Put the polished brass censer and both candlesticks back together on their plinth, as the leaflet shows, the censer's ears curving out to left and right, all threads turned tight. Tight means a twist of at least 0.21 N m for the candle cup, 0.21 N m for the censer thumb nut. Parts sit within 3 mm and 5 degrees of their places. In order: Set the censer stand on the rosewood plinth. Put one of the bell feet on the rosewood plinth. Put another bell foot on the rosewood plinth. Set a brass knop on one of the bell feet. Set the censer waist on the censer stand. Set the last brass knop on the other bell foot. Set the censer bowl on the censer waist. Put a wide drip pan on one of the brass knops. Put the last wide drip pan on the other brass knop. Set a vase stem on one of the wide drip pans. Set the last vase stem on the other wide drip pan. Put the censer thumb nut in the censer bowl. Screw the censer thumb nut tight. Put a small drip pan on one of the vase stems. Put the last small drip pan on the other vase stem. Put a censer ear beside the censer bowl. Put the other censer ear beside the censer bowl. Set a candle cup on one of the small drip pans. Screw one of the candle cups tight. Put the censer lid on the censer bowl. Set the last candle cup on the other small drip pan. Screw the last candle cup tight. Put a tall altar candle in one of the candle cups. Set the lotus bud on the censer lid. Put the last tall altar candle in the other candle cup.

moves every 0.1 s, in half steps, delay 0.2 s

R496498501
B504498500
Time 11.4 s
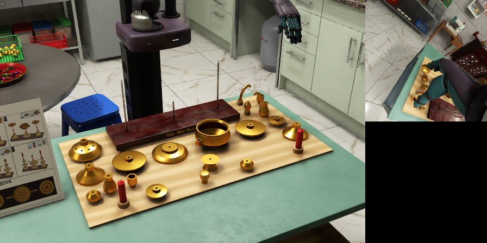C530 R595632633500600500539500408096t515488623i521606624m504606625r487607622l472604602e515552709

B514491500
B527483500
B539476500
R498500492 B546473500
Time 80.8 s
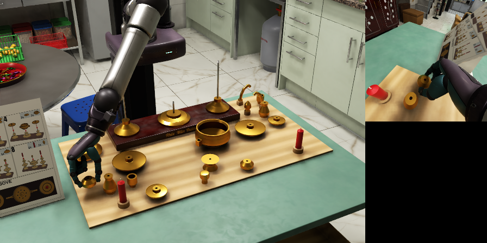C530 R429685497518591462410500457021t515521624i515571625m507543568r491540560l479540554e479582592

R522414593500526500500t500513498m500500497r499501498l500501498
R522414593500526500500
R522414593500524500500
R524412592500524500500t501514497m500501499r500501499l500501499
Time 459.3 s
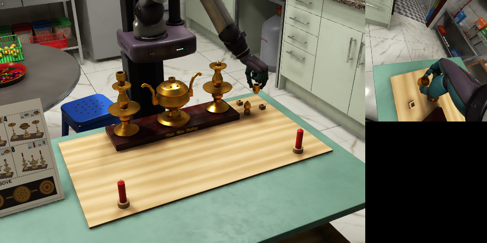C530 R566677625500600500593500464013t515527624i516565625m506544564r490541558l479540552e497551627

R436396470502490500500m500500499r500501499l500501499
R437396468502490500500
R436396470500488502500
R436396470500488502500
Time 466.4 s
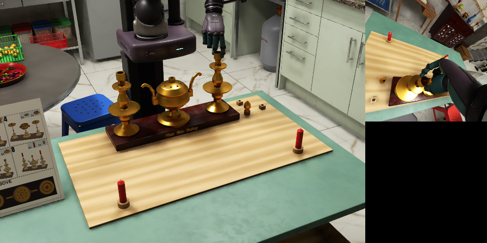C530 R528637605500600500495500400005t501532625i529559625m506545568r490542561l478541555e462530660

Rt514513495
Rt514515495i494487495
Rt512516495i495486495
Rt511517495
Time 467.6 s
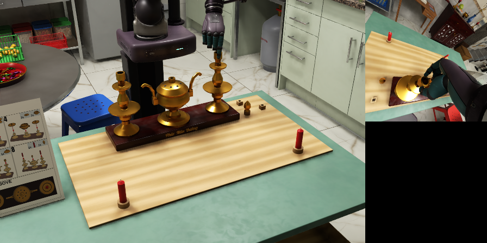C530 R528637605500600500495500400019t510523624i521569625m506545569r490542561l479540556e462530659

Rt502512500i498489498
Rt510515498i492486496
Rt512514498i491486496
Rt513509499i493489496r500500501
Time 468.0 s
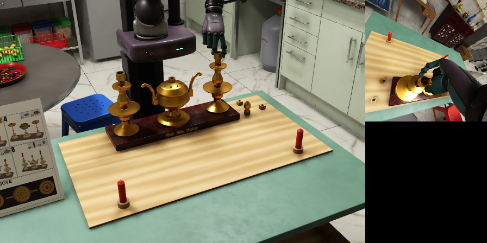C530 R528637605500600500495500400004t499533624i531558624m506545569r490542561l479540556e462530659

Rt514509499
Rt514509498i493489495
Rt515511497i493489495
Ri492489495
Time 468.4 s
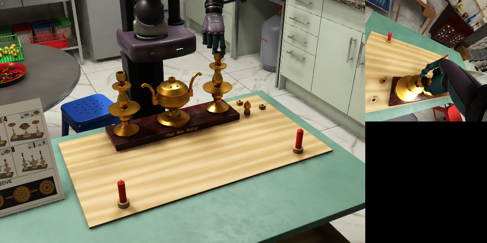C530 R528637605500600500495500400006t502531625i528559625m506545569r490542562l479540556e462530660

Rt514514496i493488495
Rt513516495i494487495
Rt512517495i496486495
hold
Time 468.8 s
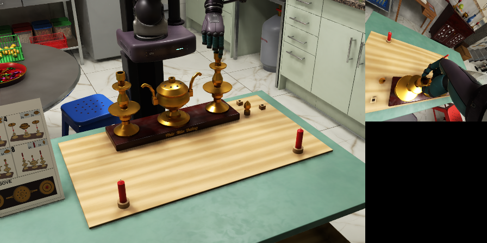C530 R528637605500600500495500400012t509527625i520564625m506545569r490542562l479540556e462530660

Rt503499499i497503500
Rt502496499i499505500
Rt499496499i501505500
Rt492499500i507502500
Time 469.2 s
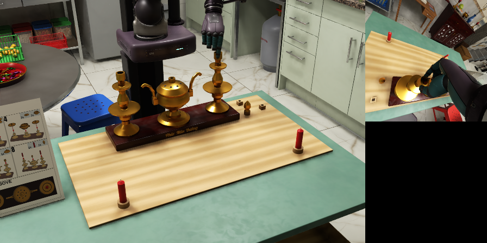C530 R528637605500600500495500400015t515525625i515566625m506545569r490542562l479540556e462530660

Rt485503500i513497500
Rt483508500i516493500
Rt488510500i511491500
Rt499511500i503490499
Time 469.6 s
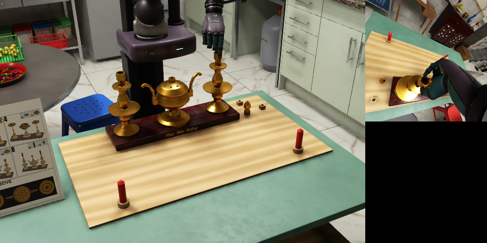C530 R528637605500600500495500400017t505524624i525568625m506545569r490542562l479540556e462530659

Rt508514499i494487497
Rt512515498i491485495
Rt514509499i493489496
hold
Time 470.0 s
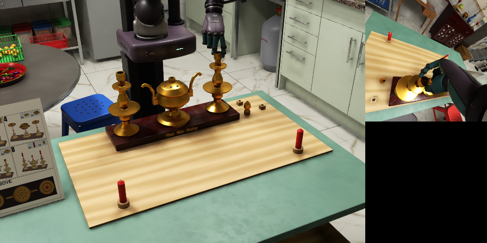C530 R528637605500600500495500400003t499534624i531558625m506545569r490542562l479540556e462530659

Rt514509498i493490495
Rt514510497i492489495
Rt514512497i491489495
Rt514513496
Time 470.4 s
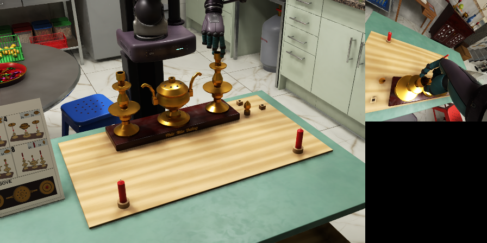C530 R528637605500600500495500400007t503531625i528560625m506545569r490542562l479540556e462530660

Rt514515495i494487494
Ri495486495
Rt511517495
Rt504500500i497502500
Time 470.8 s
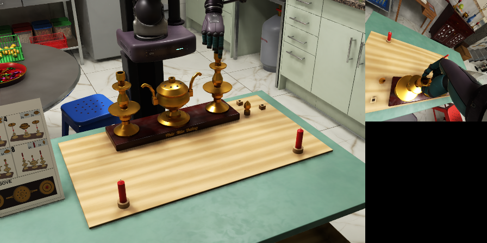C530 R528637605500600500495500400013t511526625i519564625m506545569r490542562l479540556e462530659

Rt502497500i499505500
Rt501496500i500505500
Rt496498499i505503499
Rt488501500i512499500
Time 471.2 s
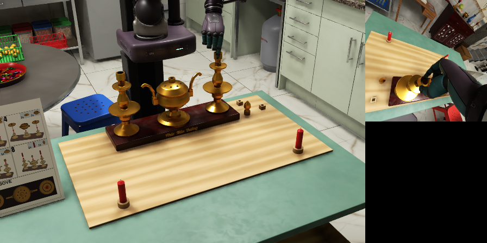C530 R528637605500600500495500400017t516524625i515567625m506545569r490542562l479540556e462530659

R498500502t483506500i516494500
Rt484509500i513492500
Rt494510499i506490499
Rt504513499i497488498
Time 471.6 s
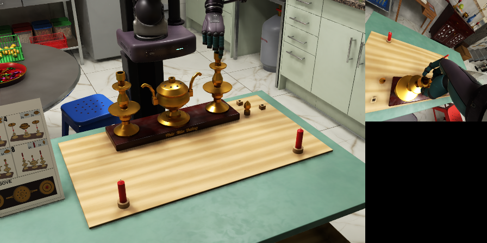C530 R528637605500600500495500400015t502525625i529566625m506545569r490542562l479540556e462531659

Rt512515498i492485496
Rt514510500
Rt513509499i493490496
Rt514509499i493490496
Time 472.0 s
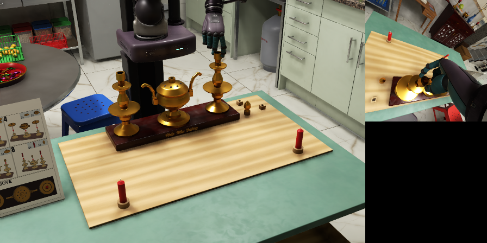C530 R528637606500600500495500400002t500534624i530558625m506545569r490542562l479540556e462530659

Rt514510497i492490495
Rt514511497i492489495
Rt514512496i492489495
Rt514514496i493488495
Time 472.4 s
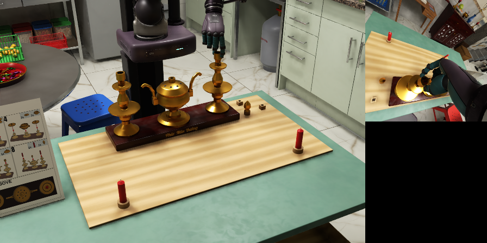C530 R528637605500600500495500400008t504530625i527561625m506545569r490542562l479540556e462530659

Rt513516495i495486495
Ri497485495
Rt504500499i496501500
Rt502498499i497503499
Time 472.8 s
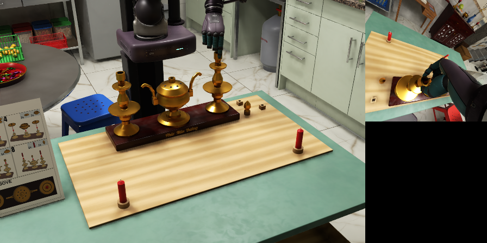C530 R528637605500600500495500400013t513526625i518564625m506545569r490542562l479540556e462530659

Rt501496499i498505499
Rt498497500i502503500
Rt492499500i509501500
Rt485504500i515496500
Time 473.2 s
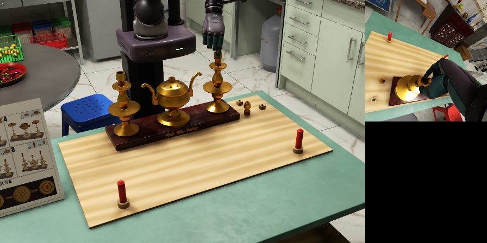C530 R528637605500600500495500400018t516523624i515568625m506545569r490542562l479540556e462531659

Rt484509500i516492500
Rt489510500i509491500
Rt500512500i500489499
Rt509514499i493486497
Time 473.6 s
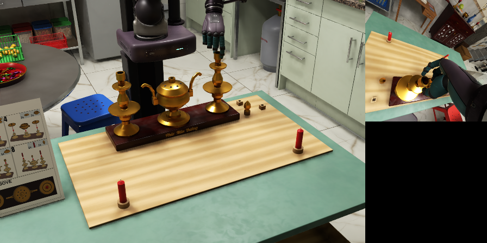C530 R528637605500600500495500400012t500527624i531564625m506545569r490542562l479540556e462531659

Rt512514498i491486495
Rt514509499i493489496
Ri493490496
Rt514509498i493490495
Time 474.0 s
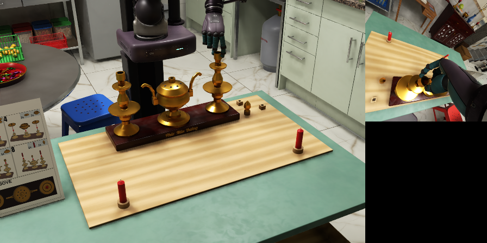C530 R528637606500600500495500400003t500534624i530558625m506545569r490542562l479540556e462531659

Rt514511497i492489495
Rt514512496i492489494
Rt514514496
Rt513515495i495486494
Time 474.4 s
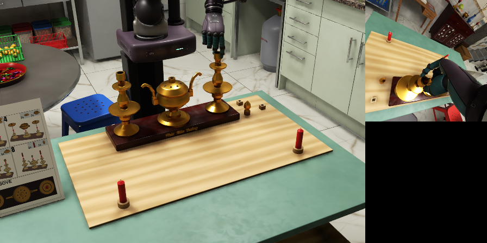C530 R528637605500600500495500400009t505529625i525562626m506545569r490542562l479540556e462531659

Rt511516495i496486495
Rt510517495
Rt503499499i497502500
Rt502496499i499505500
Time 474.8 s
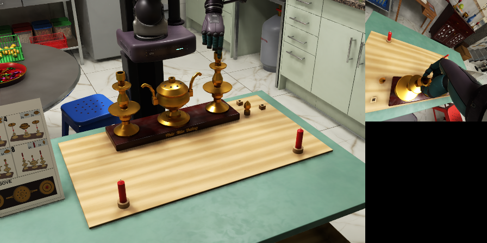C530 R528637605500600500495500400013t514526625i516565625m506545569r490542562l479540556e462531659

Rt500496499i501505500
Rt494498500i506502500
Rt487502500i513498500
Rt483507500i516493500
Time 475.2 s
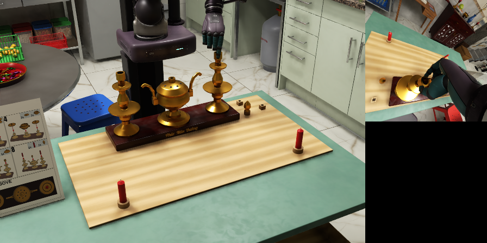C530 R528637605500600500495500400019t516523624i515569625m506545569r490542562l479540556e462531659

Rt486510500i512491500
Rt496511500i504490499
Rt506513500i496487498
Rt512514499i491485496
